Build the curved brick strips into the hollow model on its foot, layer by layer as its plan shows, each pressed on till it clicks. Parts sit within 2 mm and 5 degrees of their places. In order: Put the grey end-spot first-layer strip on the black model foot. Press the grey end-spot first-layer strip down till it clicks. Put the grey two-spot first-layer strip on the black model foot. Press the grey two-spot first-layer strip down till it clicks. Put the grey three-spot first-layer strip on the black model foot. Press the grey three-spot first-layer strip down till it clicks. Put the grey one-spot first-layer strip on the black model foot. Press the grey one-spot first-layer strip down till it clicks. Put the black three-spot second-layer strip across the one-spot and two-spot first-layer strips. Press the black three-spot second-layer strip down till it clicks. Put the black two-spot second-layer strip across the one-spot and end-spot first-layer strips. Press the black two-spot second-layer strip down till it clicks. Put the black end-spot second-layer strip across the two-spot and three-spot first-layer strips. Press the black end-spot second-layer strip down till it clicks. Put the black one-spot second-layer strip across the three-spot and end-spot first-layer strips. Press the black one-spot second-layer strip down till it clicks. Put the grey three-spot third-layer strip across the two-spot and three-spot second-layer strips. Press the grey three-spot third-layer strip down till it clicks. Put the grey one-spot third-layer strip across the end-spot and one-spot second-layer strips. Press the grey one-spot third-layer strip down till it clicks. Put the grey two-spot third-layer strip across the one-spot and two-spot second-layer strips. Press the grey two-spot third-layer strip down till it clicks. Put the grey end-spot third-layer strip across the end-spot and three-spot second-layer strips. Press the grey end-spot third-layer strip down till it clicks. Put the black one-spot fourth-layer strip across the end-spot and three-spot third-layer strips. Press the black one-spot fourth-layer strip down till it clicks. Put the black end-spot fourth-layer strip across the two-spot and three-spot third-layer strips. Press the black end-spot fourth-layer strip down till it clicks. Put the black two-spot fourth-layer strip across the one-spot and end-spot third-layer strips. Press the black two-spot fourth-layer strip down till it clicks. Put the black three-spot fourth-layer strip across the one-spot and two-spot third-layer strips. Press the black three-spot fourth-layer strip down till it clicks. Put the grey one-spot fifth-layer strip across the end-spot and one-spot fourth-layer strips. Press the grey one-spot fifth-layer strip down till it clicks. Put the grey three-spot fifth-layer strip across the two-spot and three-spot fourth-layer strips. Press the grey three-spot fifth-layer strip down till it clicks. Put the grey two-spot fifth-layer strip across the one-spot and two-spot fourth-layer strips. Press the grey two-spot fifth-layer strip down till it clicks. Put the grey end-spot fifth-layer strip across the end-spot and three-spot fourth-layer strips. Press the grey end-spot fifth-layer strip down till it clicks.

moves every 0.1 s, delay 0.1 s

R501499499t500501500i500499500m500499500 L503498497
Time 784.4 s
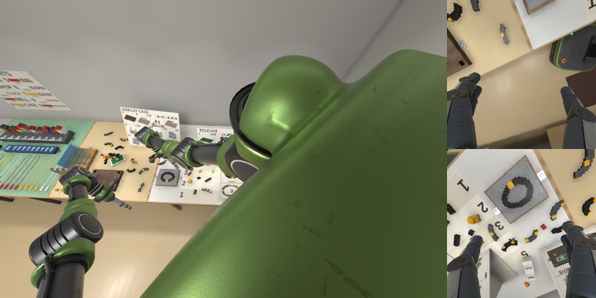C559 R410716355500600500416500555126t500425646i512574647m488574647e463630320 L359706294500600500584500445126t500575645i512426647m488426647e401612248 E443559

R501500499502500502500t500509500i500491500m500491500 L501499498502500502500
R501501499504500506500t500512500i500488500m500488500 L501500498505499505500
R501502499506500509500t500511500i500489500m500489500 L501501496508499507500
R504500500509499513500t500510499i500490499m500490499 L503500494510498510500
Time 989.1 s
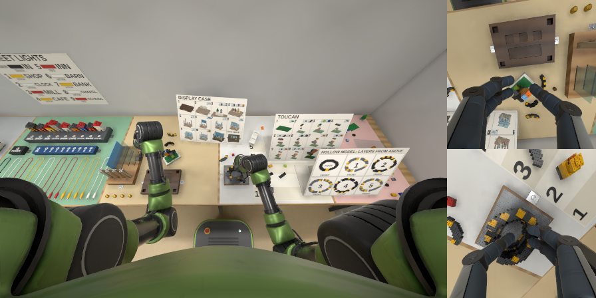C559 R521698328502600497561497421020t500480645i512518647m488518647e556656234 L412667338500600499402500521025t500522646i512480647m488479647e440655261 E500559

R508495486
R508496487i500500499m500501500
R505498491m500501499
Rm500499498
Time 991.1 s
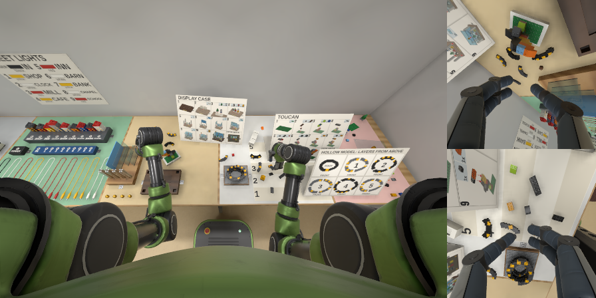C559 R564682336499600500522500402021t500480645i512519646m488518647e551657239 L403670355480579558436535431029t500524646i512478647m488477647e440656258 E500559

L485504524525463474500
R502499500 L485504525522463471500
L485505526518464468500
L485504527516465466500
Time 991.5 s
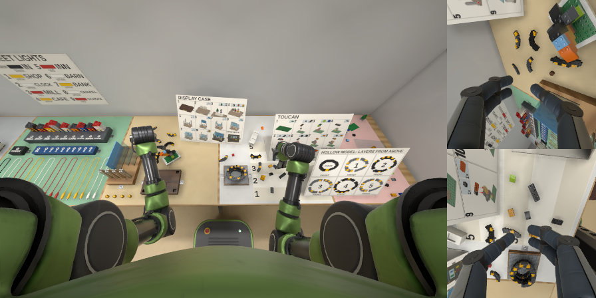C559 R568681337500600500519500402021t500480645i512519646m488518647e552657241 L398672364474567569482567428029t500524646i512478647m488477647e438655261 E500559

L485504527514465464500
L485503527510465464500
L485503527506464463500
L485503527501464463500
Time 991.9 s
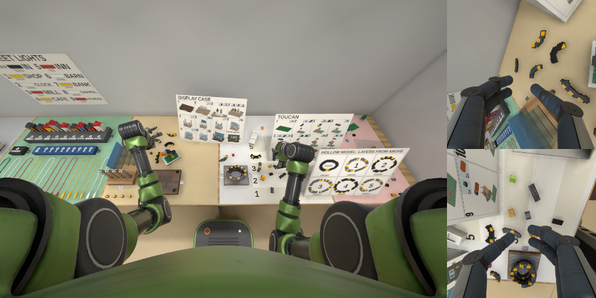C559 R567681337500600500519500402021t500480645i512519646m488518647e552657241 L393673374473568568538573443029t500524646i512478647m488477647e433653269 E500559

L486503527499463463500
L486503527497462465500
L486504526496461466500
L487506525495460468500
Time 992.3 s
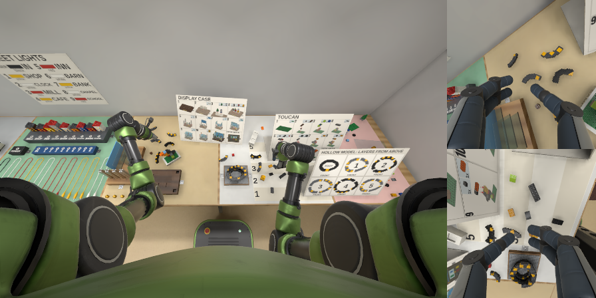C559 R568682336500600500519500402021t500480645i512519646m488518647e552657241 L389675383477579556583547469029t500524646i512478647m488477647e425648281 E500559

L487510523494459470500
L489515521493458472500
L491519518492456474500
L493523514492455476500
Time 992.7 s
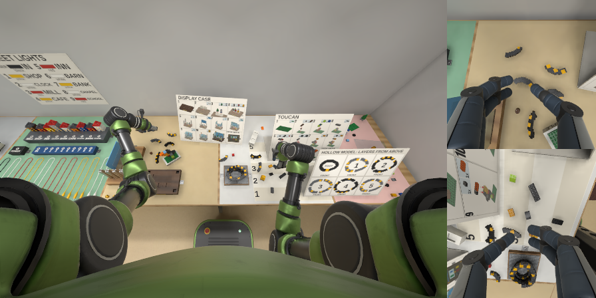C559 R568681336500600500519500402021t500480645i512519646m488518647e552657241 L385679390483590540598514510029t500524646i512478647m488477647e418641290 E500559

L495526510491454478500
L497528506491453481500
L499529503490453483500
L500529501489452485500
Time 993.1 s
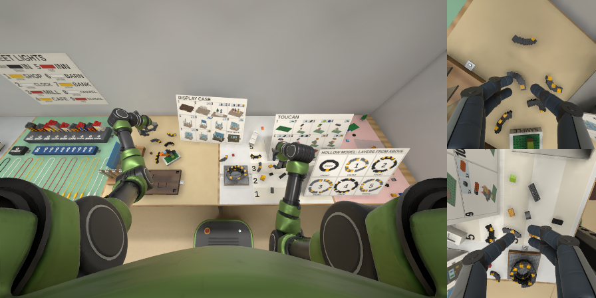C559 R568681336500600500519500402021t500480645i512519646m488518647e552657240 L383688393490597522581495558029t500524646i512478647m488477647e415638294 E500559

L500528500488452488500
L501526500489456491500
L501522500490463493500
L501517500492472496500
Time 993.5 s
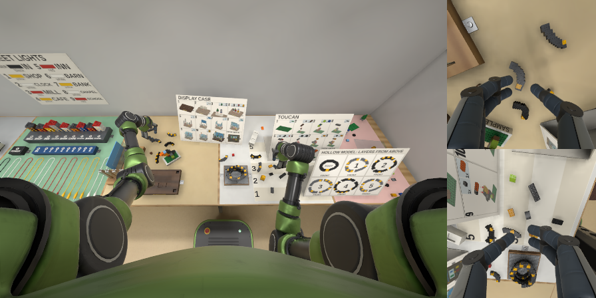C559 R568681336500600500519500402021t500480645i512519646m488518647e552657241 L383698394497600505540496592029t500524646i512478647m488477647e416636297 E500559

L500511500494479497500
hold
L501502499499494500500
hold
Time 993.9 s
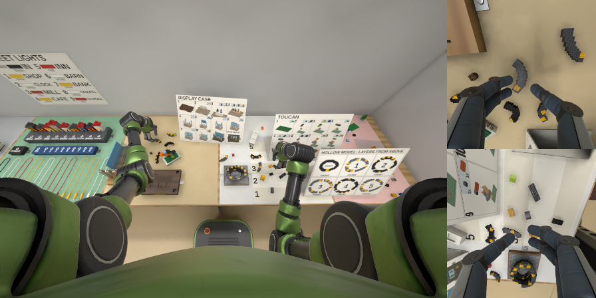C559 R568681336500600500519500402021t500480645i512519646m488518647e552657240 L383702394500600498518502598029t500524646i512478647m488477647e416634299 E500559

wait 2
L500499499500500500500
hold
L500503499
L501510499500501500500
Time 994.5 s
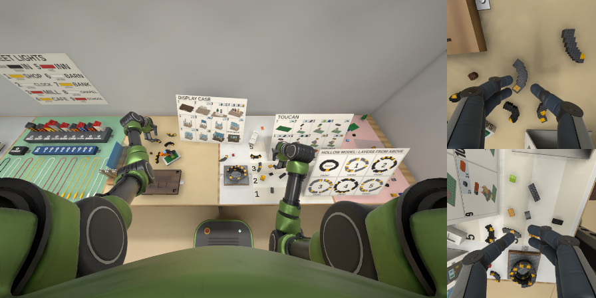C559 R568681336500600500519500402021t500480645i512519646m488518647e552657240 L383702394500600498517502599029t500524646i512478647m488477647e416634299 E500559

L501517499
L501519499
L501517499
L500513499
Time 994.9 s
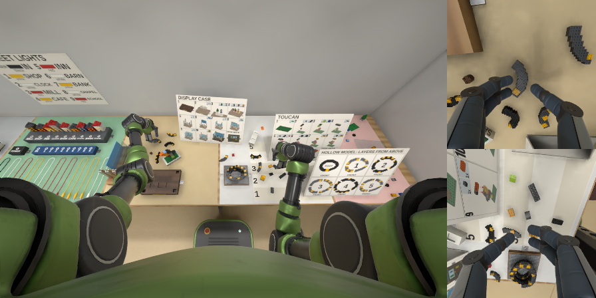C559 R568681336500600500519500402021t500480645i512519646m488518647e552657241 L383706394500600498518502598029t500524646i512478647m488477647e416633300 E500559

L501509499
hold
hold
L501501498
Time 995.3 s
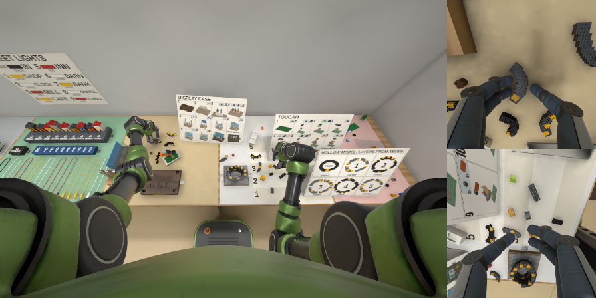C559 R568681336500600500519500402021t500480645i512519646m488518647e552657241 L383710394500600498518502598029t500523646i512478647m488477647e415632301 E500559

hold
Lt500501500
Lt500495500i500504500m500506500
Li500505500
Lt500495500i500505500m500506500
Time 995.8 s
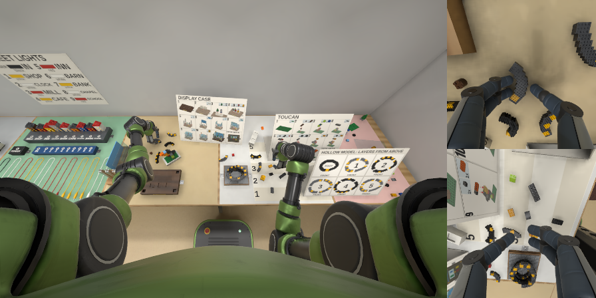C559 R567682336500600500519500402021t500480645i512519646m488518647e552657241 L383710394500600499518501598026t500522646i512479647m488480647e415633301 E500559

Lt500494500i500505500m500507500
Lt500494500i500505500m500507500
Lt500499499i500505500m500502499
Lt500497499i500501500m500503499
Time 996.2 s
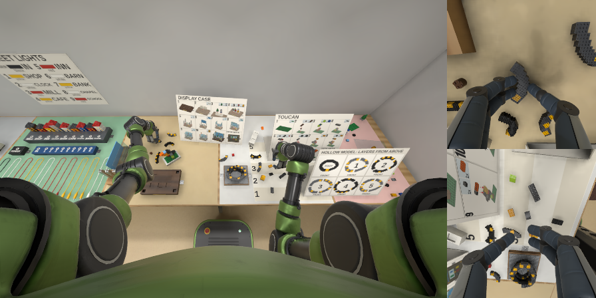C559 R567682336500600500519500402021t500480645i512519646m488518647e552657241 L383710394500600499518501598018t500519647i512484647m488485648e415632301 E500559

Lt500494498i500502499m500506498
Lt500492498m500506498
L500503498i500503499
L500505497
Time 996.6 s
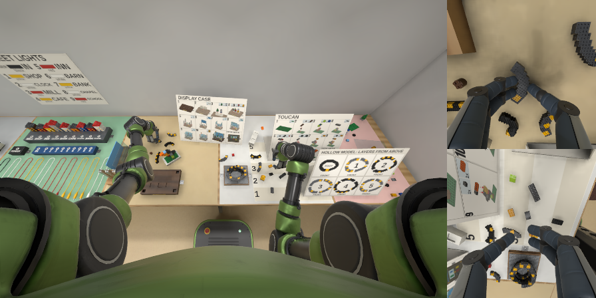C559 R567682336500600500519500402021t500480645i512519646m488518647e552657241 L383710394500600499518501598017t500519646i512485647m488485647e415633301 E500559

L500506497m500506498
hold
hold
hold
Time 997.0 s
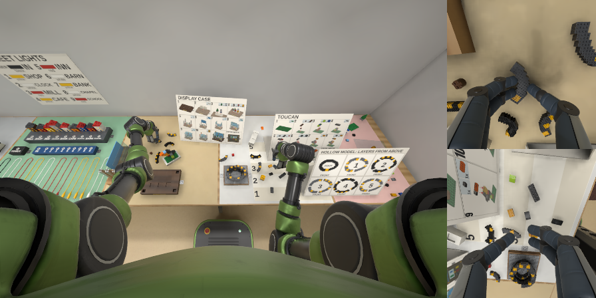C559 R567682337500600500519500402021t500480645i512519646m488518647e551657241 L383710395500600499518501598016t500518646i512485647m488485647e415632302 E500559

R504499500500494500500 L500493497500500501500
R508499500500486500500 L502481496502502502500
R515499500500476500500 L507467496504510503500
R519499499500469500500 L514459495506521503500
R522499499501466500500 L525463493506533504500
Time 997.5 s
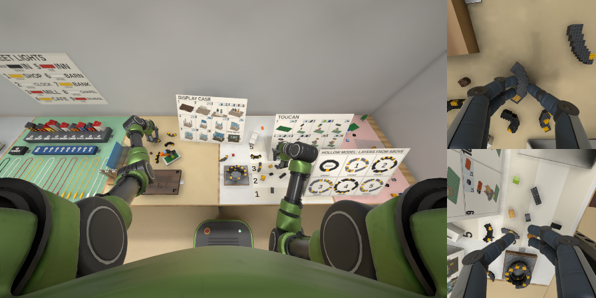C559 R570681336500600500531500405021t500480645i512519646m488518647e553657242 L384706393498600501521500598016t500518646i512485647m488485647e417635298 E500559

R521499499500468500500 L533473491506542504500
R517499500500474501500 L539484491505547505500
R512500500500481501500 L541492490505549505500
R507500500500488500500 L543497490504550506500
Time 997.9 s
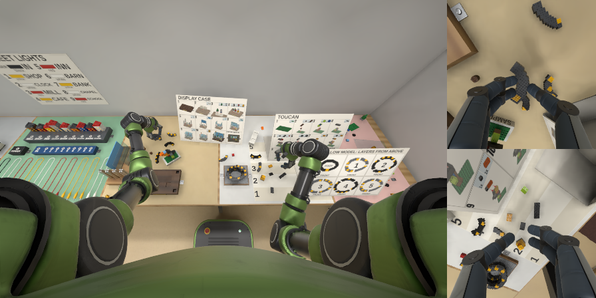C559 R576681336500600500563500422021t500480645i512519646m488518647e555657249 L392696392495599509558495581016t500518646i512485647m488485647e420640293 E500559

L544499490504550507500
L544499490504550508500
L544499490505550508500
L544499489505549509500
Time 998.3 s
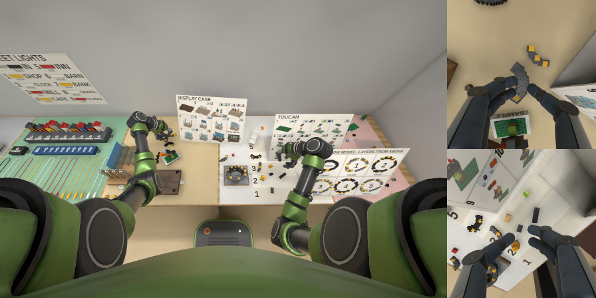C559 R578681336500600500570500429021t500480645i512519646m488518647e556657251 L406695389494598517593499537016t500518646i512485647m488485647e424642292 E500559

L544499490505549509500
L544500490504548510500
L543500490505548511500
L543500489506548512500
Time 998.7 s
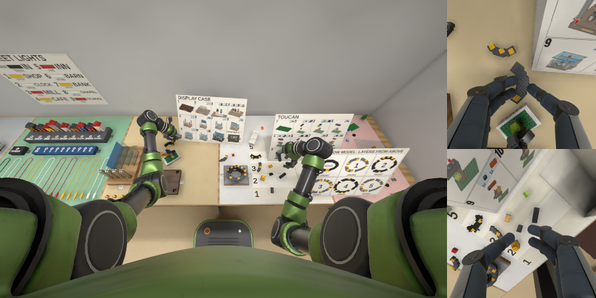C559 R578682337500600500570500429021t500480645i512519646m488518647e556657251 L420695386495596526598510482016t500518646i512485647m488485647e429643291 E500559

L543500489508547513500
L543499488509547514500
L543499486510546515500
L542500484511546516500
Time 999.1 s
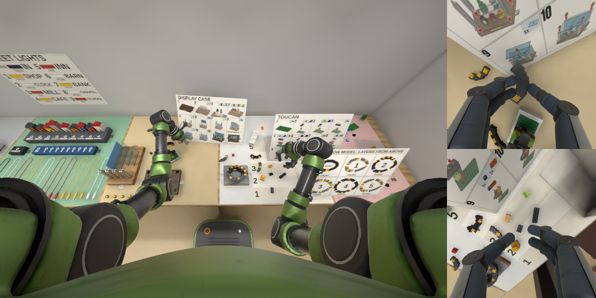C559 R578682337500600500570500429021t500480645i512519646m488518647e556657251 L435695383498593536573526437016t500518646i512485647m488485647e435646288 E500559

L540500482511545517500
L539500480511545518500
L538500478510545519500
L538500475508545520500
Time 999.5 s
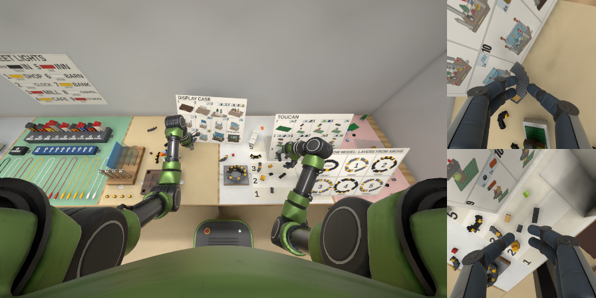C559 R578682337500600500570500429021t500480645i512519646m488518647e556657251 L448695378502588548526546415016t500518646i512485647m488485647e442650280 E500559

L537499474506545520500
L537499474504545521500
L537499474502545521500t500495499i500504498
L537499475500545521500
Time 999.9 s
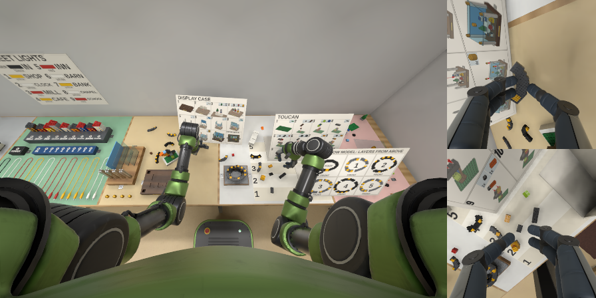C559 R578682337500600500570500429021t500480645i512519646m488518647e556657251 L460695370509585552471552420016t500518646i512485647m488485647e446653271 E500559

L536500474498545521500
L536499475495545520500
L535499475493545520500
L535499476492545519500
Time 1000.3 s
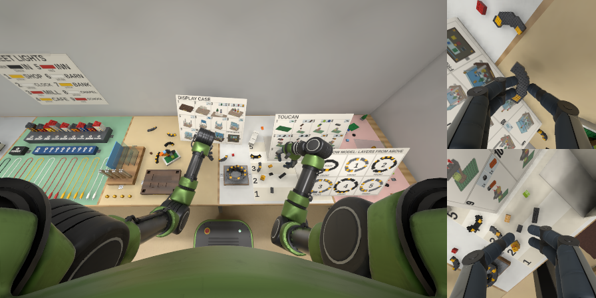C559 R578682337500600500570500429021t500480645i512519646m488518647e556657251 L473695362513588545424538447016t500519646i512486646m488485647e450654266 E500559

L535499476492546518500
L535499476492546516500
L535499476491547515500
L535499477491547514500
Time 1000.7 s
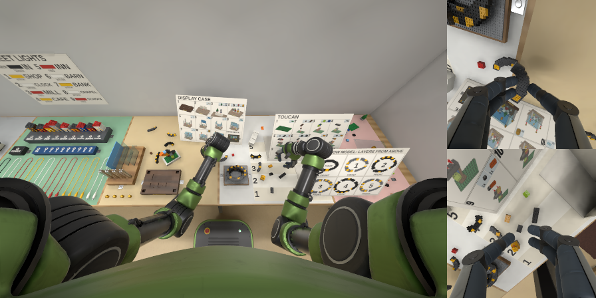C559 R578682337500600500570500429021t500480645i512519646m488518647e556657251 L484695354513595530402517491016t500519646i512486646m488485647e453654264 E500559

L535499477491547513500
L535499477491547512500
L535500476491547511500
L531501479491543509500
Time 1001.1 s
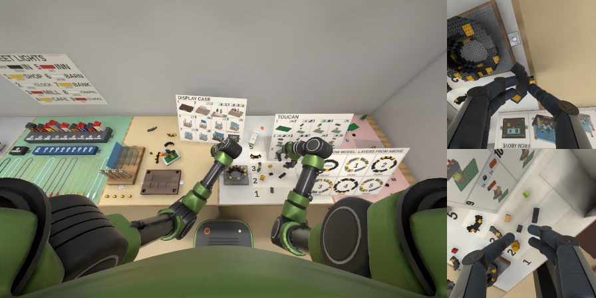C559 R578682337500600500570500429021t500480645i512519646m488518647e556657251 L496695346509599513409503542016t500519646i512486646m488485647e456654263 E500559

L526502482492537507500t500494498i500502500
L519502486494528505500
L514503490495520503500
L507502494497512501500
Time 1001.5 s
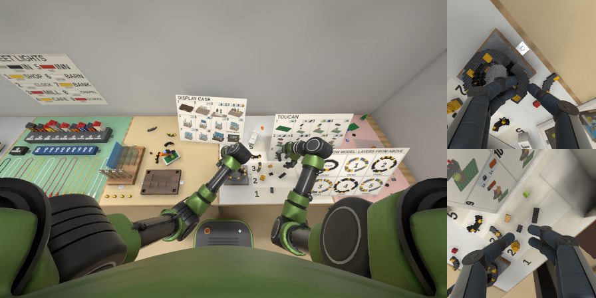C559 R578682337500600500570500429021t500480645i512519646m488518647e556657251 L505696340503600501436501577016t500518646i512485647m488485647e458654263 E500559

L503501497
hold
hold
hold
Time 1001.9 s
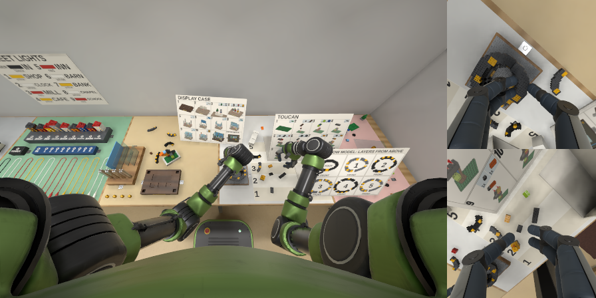C559 R578682337500600500570500429021t500480645i512519646m488518647e556657251 L508697339501600498445503583016t500518646i512485647m488485647e459654262 E500559

hold
R499499499
hold
R498498498
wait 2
R499499499
hold
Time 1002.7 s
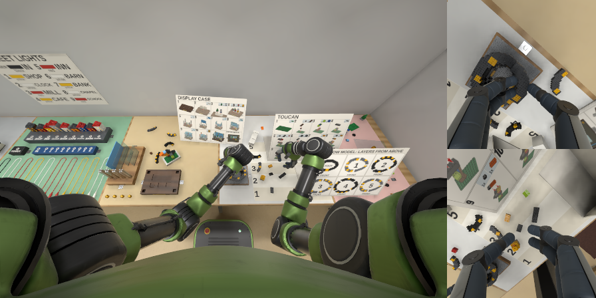C559 R577681337500600500570500429021t500480645i512519646m488518647e556657251 L508697339502600498444503583016t500518646i512485647m488485647e459654262 E500559

hold
L499501500500501500500
L498503500
L498505500
L498505499
L499505498
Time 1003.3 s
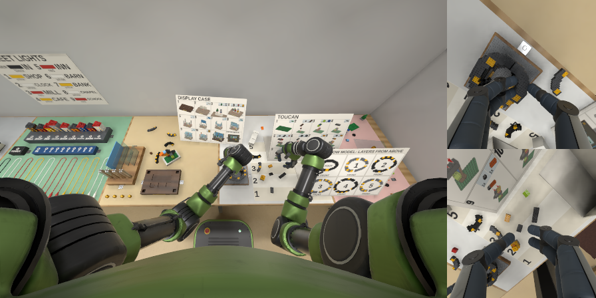C559 R577681337500600500570500429021t500480645i512519646m488518647e556657251 L507698339501600498445503584016t500518646i512485647m488485647e458654262 E500559

L500504498
L501503498
L500502498
L500502498
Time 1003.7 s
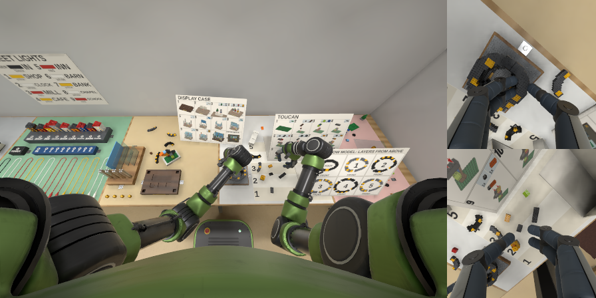C559 R577681337500600500570500429021t500480645i512519646m488518647e556657251 L508699339501600498445503584016t500518646i512485647m488485647e458654262 E500559

hold
hold
hold
Lt500496499i500503499m500504499
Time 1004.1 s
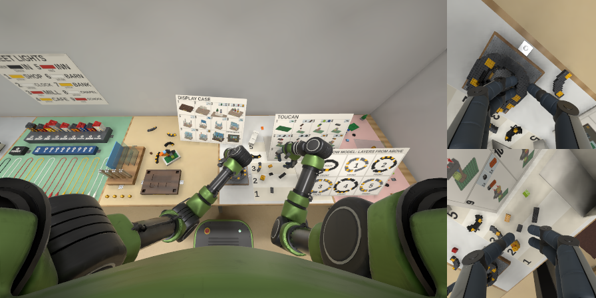C559 R577681337500600500570500429021t500480645i512519646m488518647e556657251 L508700338501600498445503584018t500519646i512484647m488484648e458654262 E500559

Lt500498500i500501500m500502500
Lt500501500i500499500m500499500
Lt500502500i500498500m500498500
Lt500503500i500496500m500497500
Lt500504500i500496500m500496500
Lt500503500
Lt500500499m500497499
Lm500499499
L499498500t500498499m500500499
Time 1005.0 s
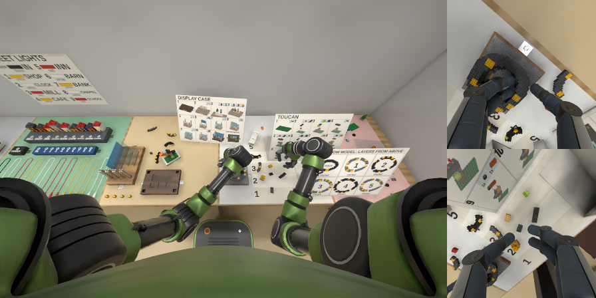C559 R577681337500600500570500429021t500480645i512519646m488518647e556657251 L508700338501600498445503584025t500522646i512480647m488480647e458654262 E500559

L499495500
L499492500
L499491499
L498493500
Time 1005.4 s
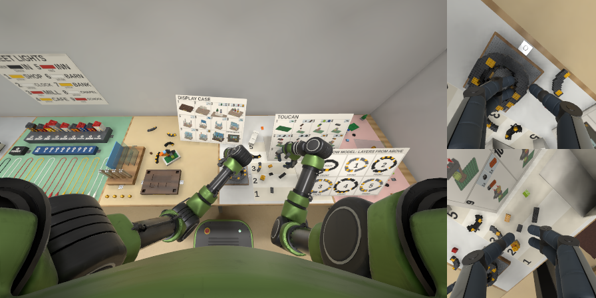C559 R577681337500600500570500429021t500480645i512519646m488518647e556657251 L508698339501600498445503584024t500521645i512480647m488480647e458654262 E500559

L497495501
hold
hold
hold
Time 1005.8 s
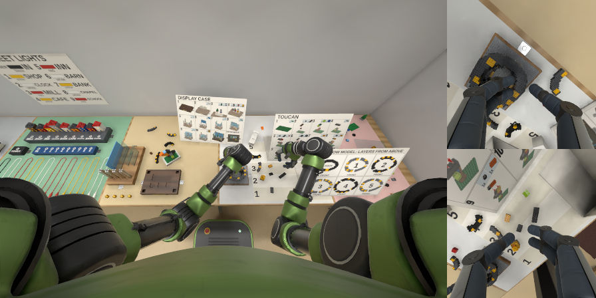C559 R577681337500600500570500429021t500480645i512519646m488518647e556657251 L507697339501600498445503584024t500521645i512480647m488480647e458654262 E500559

hold
L496499503
L493499506
L492500507
L493501505
L496504502
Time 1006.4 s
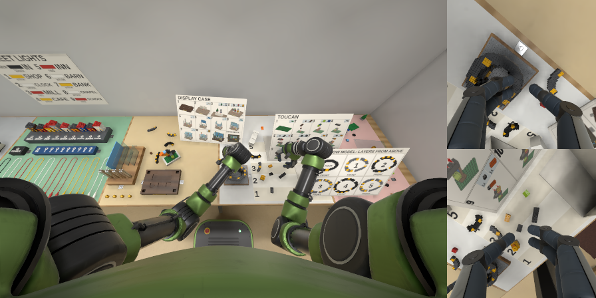C559 R577681337500600500570500429021t500480645i512519646m488518647e556657251 L506697341501600498445503584024t500521645i512480647m488480647e458654263 E500559

L498506501
L499509500
L499512499
L499515499
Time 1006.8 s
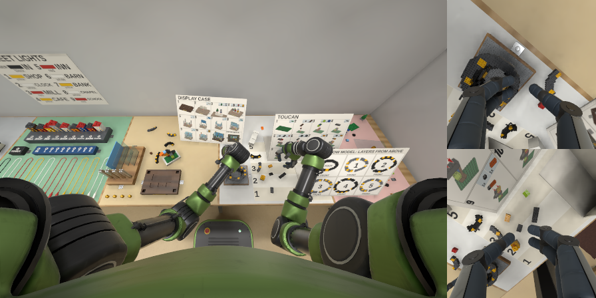C559 R577681337500600500570500429021t500480645i512519646m488518647e556657251 L505698342502600498445503584024t500521645i512480646m488480646e458654263 E500559

L499516500
L498516500
L498514500m500498502
L498509500i500498503m500498503
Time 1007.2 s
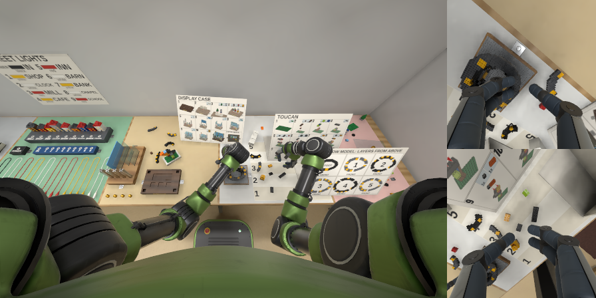C559 R577681337500600500570500429021t500480645i512519646m488518647e556657253 L505699343502600497445504584022t500521645i512482645m488482645e458654265 E500559

L498503500i500497503
L498498500m500497503
L500495498i500497503m500497503
L503495494
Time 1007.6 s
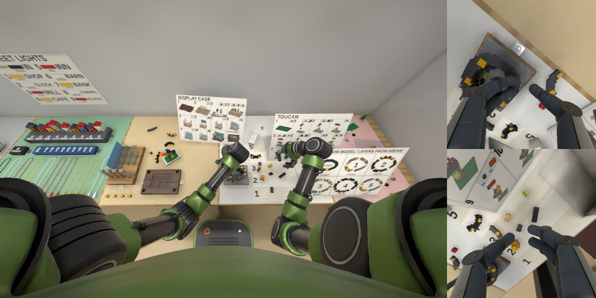C559 R577681337500600500570500429021t500480645i512519646m488518647e556657252 L505698342502600497445504584023t500521645i512481646m488481646e458654264 E500559

L507495490
L506496490i500501499m500501500
Lm500502498
hold
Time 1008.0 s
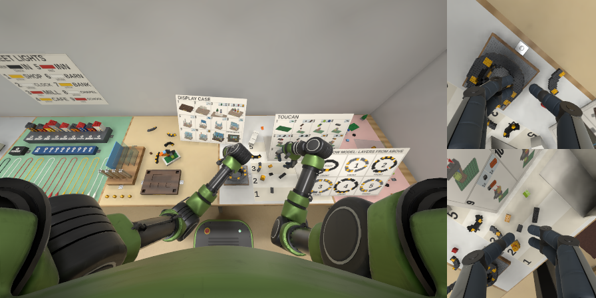C559 R577681336500600500570500429021t500480645i512519646m488518647e556657251 L507697339501600498445503584026t500521645i512479648m488478648e458654262 E500559

Li500501499m500501499
hold
hold
R499487499501502500500t500497500i500503500m500503500 L492491499500498500500
